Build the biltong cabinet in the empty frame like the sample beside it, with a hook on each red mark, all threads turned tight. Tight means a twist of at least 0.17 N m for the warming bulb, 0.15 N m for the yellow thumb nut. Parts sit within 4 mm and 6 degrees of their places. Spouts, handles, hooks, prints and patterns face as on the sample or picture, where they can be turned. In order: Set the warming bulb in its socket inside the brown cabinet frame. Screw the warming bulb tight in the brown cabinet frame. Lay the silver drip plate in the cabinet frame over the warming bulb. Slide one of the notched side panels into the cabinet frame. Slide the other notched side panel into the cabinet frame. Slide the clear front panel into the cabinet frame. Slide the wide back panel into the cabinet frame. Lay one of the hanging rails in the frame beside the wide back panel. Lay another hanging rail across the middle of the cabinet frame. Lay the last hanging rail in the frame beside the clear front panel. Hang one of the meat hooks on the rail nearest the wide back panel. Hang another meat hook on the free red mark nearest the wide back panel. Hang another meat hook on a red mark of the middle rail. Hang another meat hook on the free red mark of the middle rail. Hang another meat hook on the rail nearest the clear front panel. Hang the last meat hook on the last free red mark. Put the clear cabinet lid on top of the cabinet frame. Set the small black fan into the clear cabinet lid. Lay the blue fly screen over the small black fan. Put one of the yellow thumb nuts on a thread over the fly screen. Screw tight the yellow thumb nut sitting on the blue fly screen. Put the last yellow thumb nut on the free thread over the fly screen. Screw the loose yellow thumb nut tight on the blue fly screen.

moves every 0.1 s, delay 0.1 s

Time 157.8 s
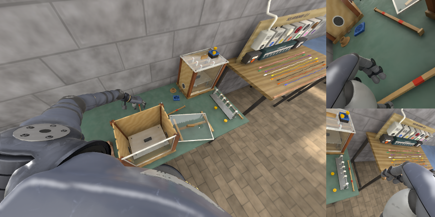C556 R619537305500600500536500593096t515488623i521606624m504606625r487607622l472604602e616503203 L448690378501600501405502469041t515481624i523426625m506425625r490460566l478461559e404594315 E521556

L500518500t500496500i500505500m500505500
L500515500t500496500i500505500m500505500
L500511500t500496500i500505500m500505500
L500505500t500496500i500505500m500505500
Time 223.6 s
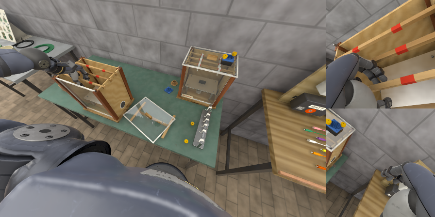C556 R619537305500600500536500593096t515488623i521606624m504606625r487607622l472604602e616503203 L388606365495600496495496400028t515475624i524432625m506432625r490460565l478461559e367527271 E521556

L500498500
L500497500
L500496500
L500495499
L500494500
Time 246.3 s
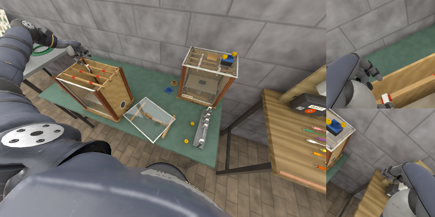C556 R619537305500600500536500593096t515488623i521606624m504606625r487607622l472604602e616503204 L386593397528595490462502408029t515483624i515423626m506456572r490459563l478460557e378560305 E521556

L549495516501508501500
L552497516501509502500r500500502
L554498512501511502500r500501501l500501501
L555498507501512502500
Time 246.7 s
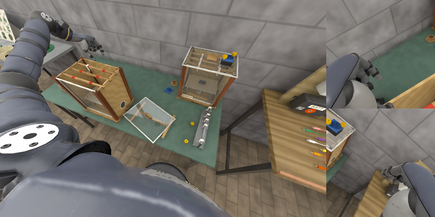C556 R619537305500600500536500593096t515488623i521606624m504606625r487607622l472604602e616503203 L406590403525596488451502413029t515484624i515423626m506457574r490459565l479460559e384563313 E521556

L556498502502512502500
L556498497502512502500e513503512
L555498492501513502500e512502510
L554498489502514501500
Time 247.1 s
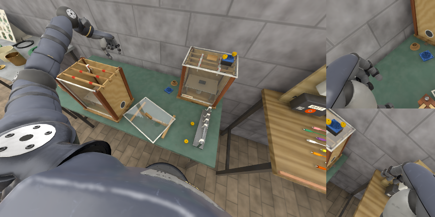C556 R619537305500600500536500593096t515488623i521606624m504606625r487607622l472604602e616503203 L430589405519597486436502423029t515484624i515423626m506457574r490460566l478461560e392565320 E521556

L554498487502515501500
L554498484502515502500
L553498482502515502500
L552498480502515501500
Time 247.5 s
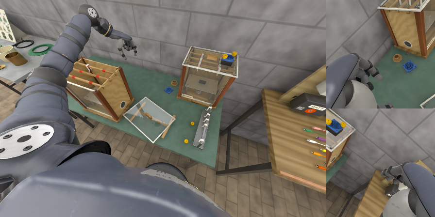C556 R619537305500600500536500593096t515488623i521606624m504606625r487607622l472604602e616503203 L453588399513598485421501439029t515484624i515423626m506457574r490460566l478461560e398567324 E521556

L551499479502515501500
L551501477502515501500
L550502476503516501500e520504510
L550503475503516501500e521502510
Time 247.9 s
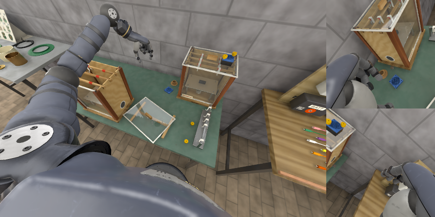C556 R619537305500600500536500593096t515488623i521606624m504606625r487607622l472604602e616503203 L475588390508599486409501458029t515484624i515423626m506457574r490460566l478461560e407570329 E521556

L549504474503515501500
L548506472503515501500
L547507471502515500500
L546508471502515500500
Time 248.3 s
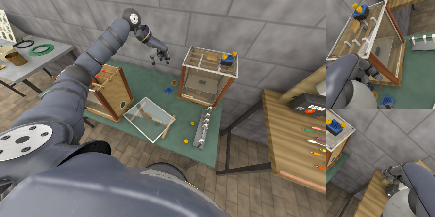C556 R619537305500600500536500593096t515488623i521606624m504606625r487607622l472604602e616503203 L496590378503599490402501481029t515484624i515423626m506457574r490460566l478461560e416572333 E521556

L545510470503514500500
L545510468503514500500
L543512467502514500500
L542512467502513500500e528506503
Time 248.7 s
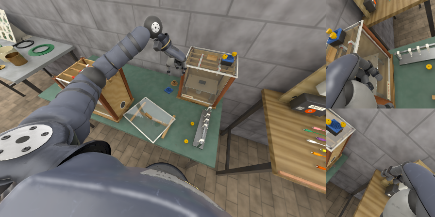C556 R619537305500600500536500593096t515488623i521606624m504606625r487607622l472604602e616503203 L516594365500600493400500502029t515484624i515423626m506457574r490460566l478461560e429575336 E521556

L542514467502512500500e528506502
L541514466503511499500
L539517464502511499500
L536520464502510499500
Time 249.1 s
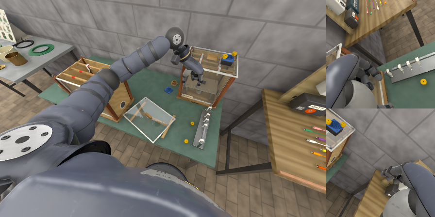C556 R619537305500600500536500593096t515488623i521606624m504606625r487607622l472604602e616503203 L534599351499600497402500521029t515484624i515423626m506457574r490460566l478461560e441578337 E521556

L533524463502509499500
L529527462502508499500
L525531462501506499500
L520534463500504500500
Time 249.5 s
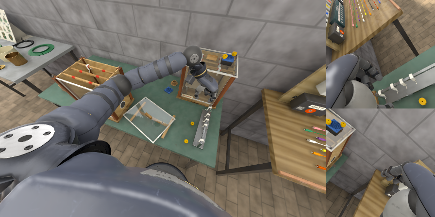C556 R619537305500600500536500593096t515488623i521606624m504606625r487607622l472604602e616503203 L549610335500600500406500535029t515484624i515423626m506457574r490460566l478461560e453584334 E521556

L515537463500502500500
L511539464
L505542465
L501542467
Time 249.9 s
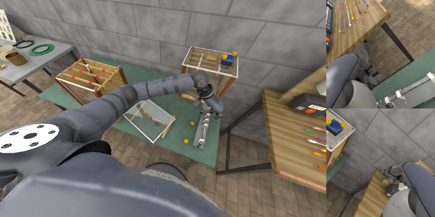C556 R619537305500600500536500593096t515488623i521606624m504606625r487607622l472604602e616503203 L556626319500600500408500538029t515484624i515423626m506457574r490460566l478461560e457593328 E521556

L497538472
L495533477
L495525484e493510492
L497516490
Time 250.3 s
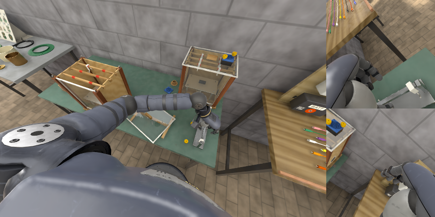C556 R619537305500600500536500593096t515488623i521606624m504606625r487607622l472604602e616503203 L555642306500600500408500538029t515484624i515423626m506457574r490460566l478461560e455603322 E521556

L498507496
hold
L500500500
hold
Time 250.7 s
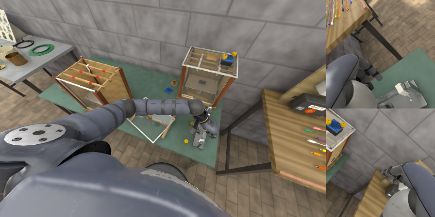C556 R619537305500600500536500593096t515488623i521606624m504606625r487607622l472604602e616503203 L554647304500600500408500538029t515484624i515423626m506457574r490460566l478461560e454604321 E521556

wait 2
L498504495500497500500t500495500i500506500
L495508491500495500500
L494511488500494500500t500495500i500506500
L495511489500494500500t500496500i500507500
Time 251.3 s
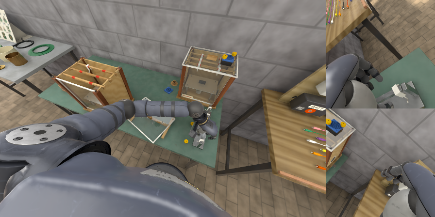C556 R619537305500600500536500593096t515488623i521606624m504606625r487607622l472604602e616503203 L553649302500600500406500535024t515480624i515427626m506457574r490460566l478461560e453606320 E521556

L497511493t500496500i500507500
L499509498t500496500i500507500
Lt500496500i501507500
Lt500496500i501507500
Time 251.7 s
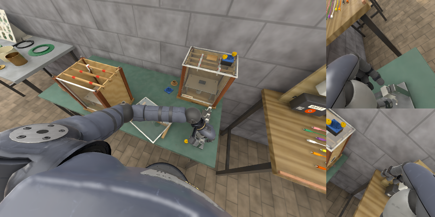C556 R619537305500600500536500593096t515488623i521606624m504606625r487607622l472604602e616503203 L552653299500600500404500530015t515476624i515435626m507457574r490460566l478461560e451609317 E521556

L500500500t500496500i501507500
Lt500496500i501507500
Lt500495500i500504500
Lt500497499i500505498
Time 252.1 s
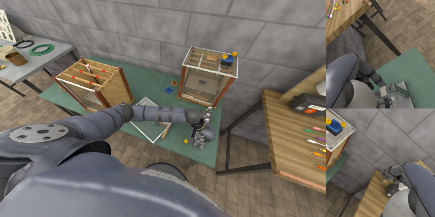C556 R619537305500600500536500593096t515488623i521606624m504606625r487607622l472604602e616503203 L552653299500600500405500530008t515472625i516441627m506457574r490460566l478461560e451609317 E521556

L499500500t500493498i501509496m500500498r500499498l501499498
Lt501489497i502513495m500500497r500500497
Lt501489497m500500497l501499497
Lm500500497r500500497
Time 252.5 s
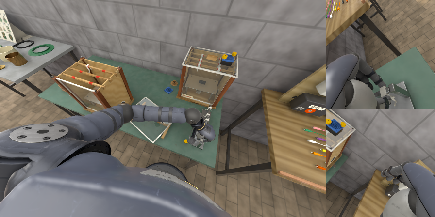C556 R619537305500600500536500593096t515488623i521606624m504606625r487607622l472604602e616503203 L552653299500600500405500530006t515471624i516443626m507457572r490460564l479461558e451609317 E521556

Lm500500497r500500497l501500498
Lm500500497r500500497l501500498
L500498500m500500497r500500497l500500498
L500491500
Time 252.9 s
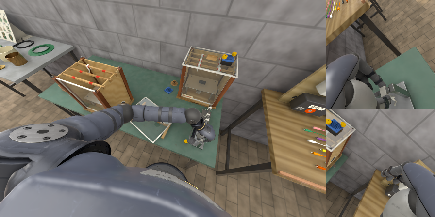C556 R619537305500600500536500593096t515488623i521606624m504606625r487607622l472604602e616503203 L552653299500600500405500530006t515470624i516442626m507456569r490460561l479460555e451609317 E521556

L500482500m500500497r500499497l500500498
L499474500
L499467500m500500497r500499498l500499498
L500461500500498500500
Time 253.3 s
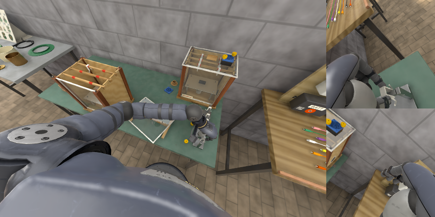C556 R619537305500600500536500593096t515488623i521606624m504606625r487607622l472604602e616503203 L552645299500600500404500530006t515471624i516443626m507456566r490459558l479460553e451607319 E521556

L500456500500496500500
L498451500500494500500m500499498r500499499l500499499
L497447501500493500500
L495445502500492500500
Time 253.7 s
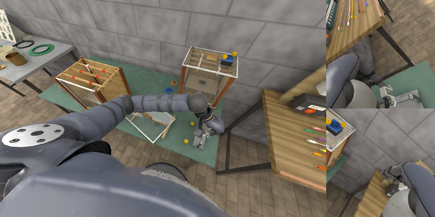C556 R619537305500600500536500593096t515488623i521606624m504606625r487607622l472604602e616503203 L551625299500600500403500523007t515471624i516443626m507456563r490458557l478459552e454601323 E521556

L494445502500492501500r499499499
L492446502500491501500
L489446503500491500500
L485447505500490500500
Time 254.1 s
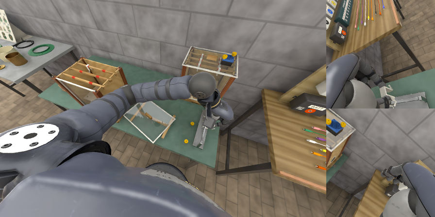C556 R619537305500600500536500593096t515488623i521606624m504606625r487607622l472604602e616503203 L548601300500600500401500510007t515471624i516443626m507455563r490458556l478458551e459592329 E521556

L481449507500489500500
L476452508500489501500
L470456510500488501500e489469514
L462464513500488500500e471465515
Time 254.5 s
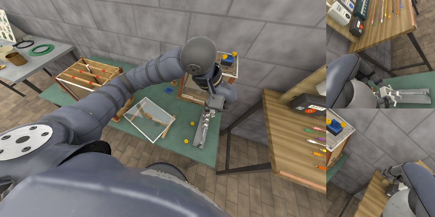C556 R619537305500600500536500593096t515488623i521606624m504606625r487607622l472604602e616503203 L539580303500600500400500494007t515471624i516443626m507455563r489457556l478458551e460580335 E521556

L456473515500488500500e454464514
L451482518500488501500e446471508
L449489520500487501500e446484500
L450494521499487500500
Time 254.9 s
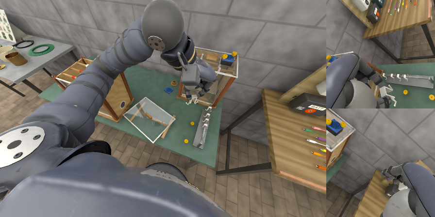C556 R619537305500600500536500593096t515488623i521606624m504606625r487607622l472604602e616503203 L520569310500600501403501475007t515471624i516443626m507455563r489457556l478458551e443566340 E521556

L451496523499487500500
L451498526500487501500
L452499528500487501500
L453501530500487501500
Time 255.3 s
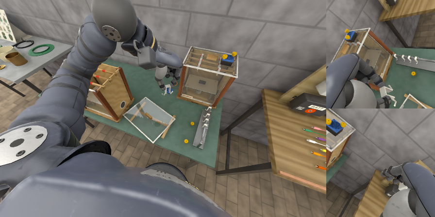C556 R619537305500600500536500593096t515488623i521606624m504606625r487607622l472604602e616503203 L499567321501600500410501457007t515471624i516443626m507455563r489457556l478458551e418565335 E521556

L454503531500487501500
L456504532500487500500
L458505534500487500500
L458506535500487501500
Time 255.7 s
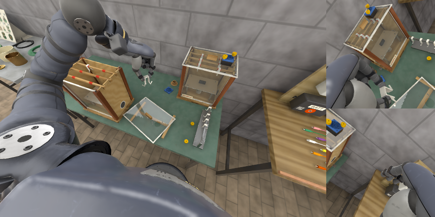C556 R619537305500600500536500593096t515488623i521606624m504606625r487607622l472604602e616503203 L479569334501600500420501440007t515471624i516443626m507455563r489457556l478458551e395565323 E521556

L458507535500487501500e467493467
L458507535500487500500e472490468
L458507535501488500500
L457508534501489500500
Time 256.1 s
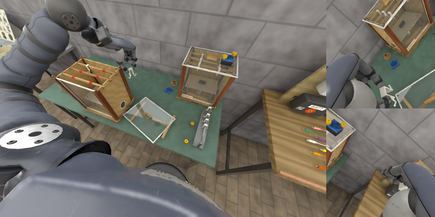C556 R619537305500600500536500593096t515488623i521606624m504606625r487607622l472604602e616503203 L461572350500600499433500426007t515471624i516443626m507455563r489457556l478458551e380562308 E521556

L457508533500489500500
L457508532500489500500
L457509532501490500500
L456510531501490500500
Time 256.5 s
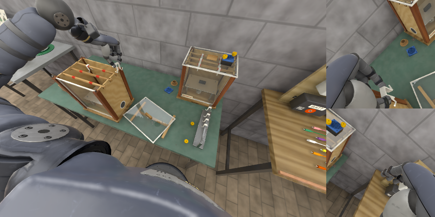C556 R619537305500600500536500593096t515488623i521606624m504606625r487607622l472604602e616503203 L443575364501600499446500416007t515471624i516443626m507455563r489457556l478458551e372552296 E521556

L455510530500491500500
L455511529500492500500
L456513528501492501500
L462515525500494501500
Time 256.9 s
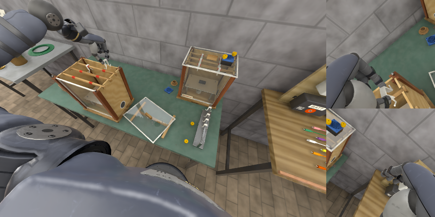C556 R619537305500600500536500593096t515488623i521606624m504606625r487607622l472604602e616503203 L423580377501600500457500410007t515471624i516443626m507455563r489457556l478458551e369545290 E521556

L469515520500496500500
L480514513501497500500
L490513506
L497508502
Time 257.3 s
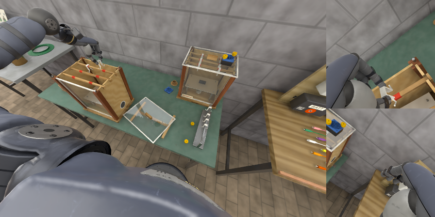C556 R619537305500600500536500593096t515488623i521606624m504606625r487607622l472604602e616503203 L412586385501600500463500407007t515471624i516443626m507455563r489457556l478458551e369546290 E521556

hold
hold
Lt502489497r500499500
hold
L500501500500497501500
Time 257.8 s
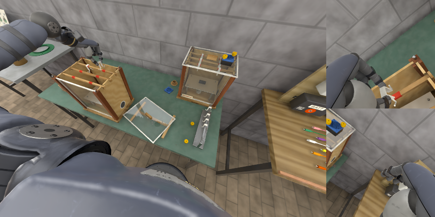C556 R619537305500600500536500593096t515488623i521606624m504606625r487607622l472604602e616503203 L411587385500600500463500407007t515471624i516443626m507455563r489457556l478458551e369546290 E521556

L501502500501495501500
L502503500501494501500
L501503501501493501500
L501504501
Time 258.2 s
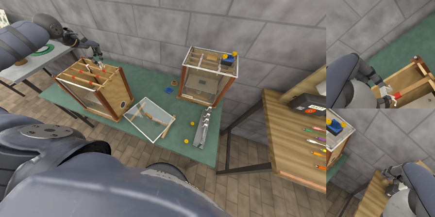C556 R619537305500600500536500593096t515488623i521606624m504606625r487607622l472604602e616503203 L411588385499600501468501405007t516471624i516443626m507455563r490457556l478458551e369545290 E521556

L500505500500498500500
L500506499
L500506500
L500505500
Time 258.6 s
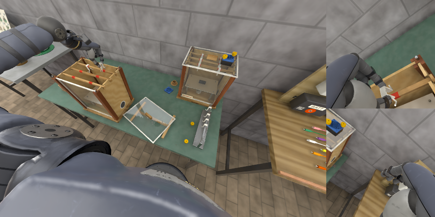C556 R619537305500600500536500593096t515488623i521606624m504606625r487607622l472604602e616503203 L412590385499600501473501404007t516471624i516443626m507455563r490457556l478458551e369545290 E521556

L500505500
L500505500
L500505500
L500506500
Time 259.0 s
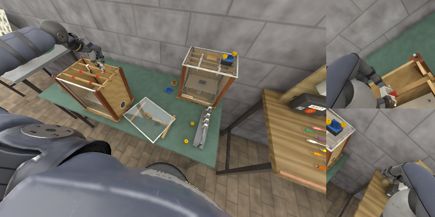C556 R619537305500600500536500593096t515488623i521606624m504606625r487607622l472604602e616503203 L412593386499600502473501404007t516471624i516443626m507455563r490457556l478458551e369545290 E521556

L500506500
L500505500
L500505500
L500506499
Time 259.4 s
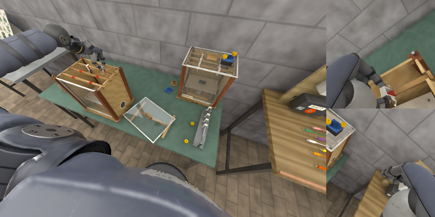C556 R619537305500600500536500593096t515488623i521606624m504606625r487607622l472604602e616503203 L412595386499600502473501404007t516471624i516443626m507455563r490457556l478458551e369545290 E521556

L500506499
L500505500
L500505500
L500506500
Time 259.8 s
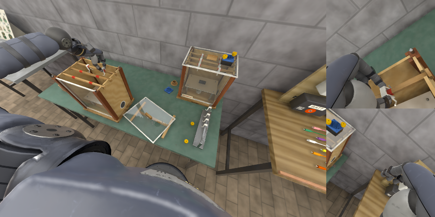C556 R619537305500600500536500593096t515488623i521606624m504606625r487607622l472604602e616503203 L412598385499600502472501404007t516471624i516443626m507455563r490457556l478458551e369545290 E521556

L500505500
L500505500
L500505500
hold
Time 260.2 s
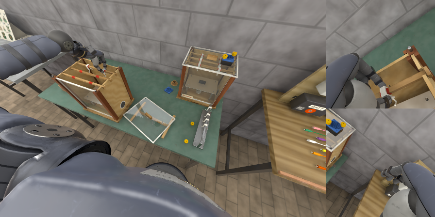C556 R619537305500600500536500593096t515488623i521606624m504606625r487607622l472604602e616503203 L412600385499600502473501404007t516471624i516443626m507455563r490457556l478458551e369546290 E521556

hold
Lt500492498i502509497
Lt500497499i501503499
L500500500t500501500i500499500
L500499500t500502500i499498500
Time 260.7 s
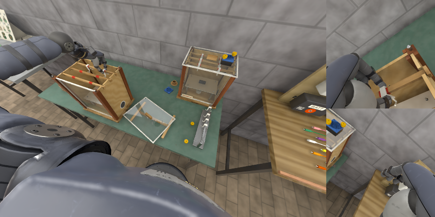C556 R619537305500600500536500593096t515488623i521606624m504606625r487607622l472604602e616503203 L411601386499600502473501404007t516471624i516443626m507455562r490457556l478458551e369546290 E521556

Lt500503500i499497500
Lt500504500i499497500
Lt500503500i499496500m500500501
Lt500499500i500495499m500500502r500500503l500500503
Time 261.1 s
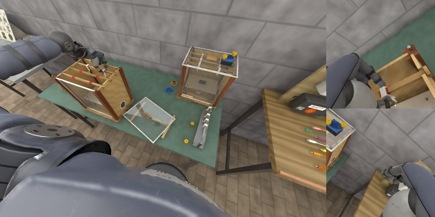C556 R619537305500600500536500593096t515488623i521606624m504606625r487607622l472604602e616503203 L412600385499600502473501404012t515474624i515440626m507455562r490457556l478458551e369546290 E521556

Lt500496500m500501507r500502506l501502505
L500497500i500497500m500501504r501504505l500501503
L500491500m499501507r500502505l501502505
L500484500m499500505r500499503
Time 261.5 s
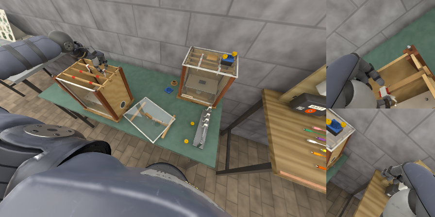C556 R619537305500600500536500593096t515488623i521606624m504606625r487607622l472604602e616503203 L412600386499600502473501404012t515473624i515435625m507456568r490459561l478460555e369546290 E521556

L500476500m500500505r500499503
L500468499r500500502
L500463499m500500502l500500501
L500462500r500501501
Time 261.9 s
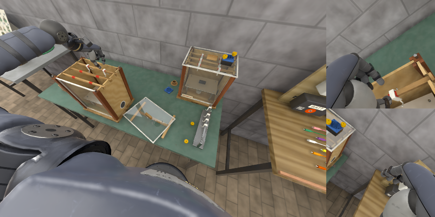C556 R619537305500600500536500593096t515488623i521606624m504606625r487607622l472604602e616503203 L412590385499600502473501404012t516472624i515434626m506457573r490459565l479461559e369545290 E521556

L500466500
L500473500
L500482500
L500489500
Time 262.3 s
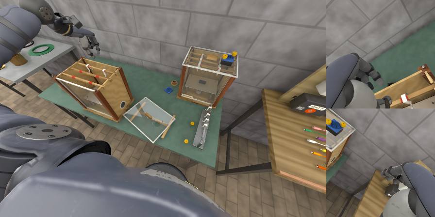C556 R619537305500600500536500593096t515488623i521606624m504606625r487607622l472604602e616503203 L412576385499600502473501404012t516472624i515434626m506457574r490460566l478461560e370549293 E521556

L500495500
L500498500
hold
hold
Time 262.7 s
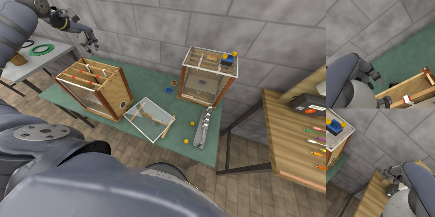C556 R619537305500600500536500593096t515488623i521606624m504606625r487607622l472604602e616503203 L412573385499600502473501404012t516472624i515434626m506457574r490460566l478461560e371551294 E521556

hold
L502502500
L506504501499502499500
L512507503499504498500
L518509505499505497500e506512512
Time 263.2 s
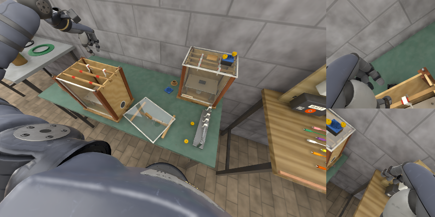C556 R619537305500600500536500593096t515488623i521606624m504606625r487607622l472604602e616503204 L413574386500600501471501404012t516472624i515434626m506457574r490460566l478461560e371552295 E521556

L525512506498506496500e509516515
L531514506497508495500e512519518
L538515506497510495500
L546514506498511495500
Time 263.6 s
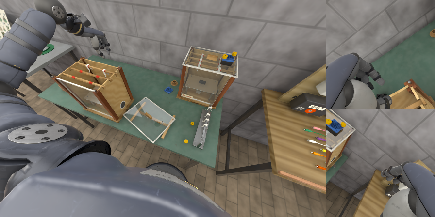C556 R619537305500600500536500593096t515488623i521606624m504606625r487607622l472604602e616503203 L425579388506600497461500408012t516472624i515434626m506457574r490460566l478461560e375559301 E521556

L553514505498513495500
L560511503498515495500
L567508500498517495500
L573504497499518495500
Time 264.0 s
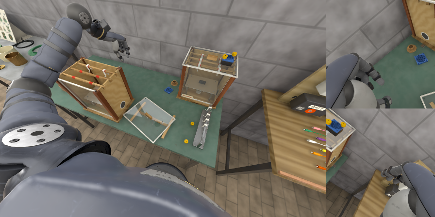C556 R619537305500600500536500593096t515488623i521606624m504606625r487607622l472604602e616503203 L449585389512599492443500418012t516472624i515434626m506457574r490460566l478461560e386569313 E521556

L578501493500520496500
L581499488500521497500
L583499481500523497500
L584498475500525498500
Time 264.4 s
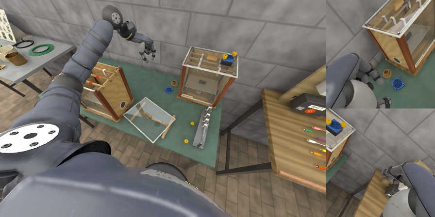C556 R619537305500600500536500593096t515488623i521606624m504606625r487607622l472604602e616503203 L483585385514598487421503439012t516472624i515434626m506457574r490460566l478461560e406576326 E521556

L583496469502526498500
L580493464503525499500e560502516
L576490459503525500500e561498512
L570488456504524500500e558496507
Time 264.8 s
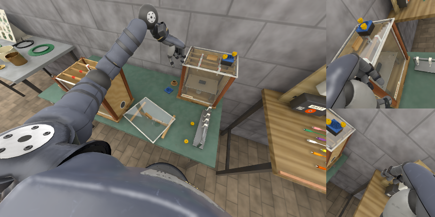C556 R619537305500600500536500593096t515488623i521606624m504606625r487607622l472604602e616503203 L518583371510598485404505473012t516472624i515434626m506457574r490460566l478461560e431578335 E521556

L564487454505523500500
L557488453505522500500
L551488453505521500500
L543489456506519501500
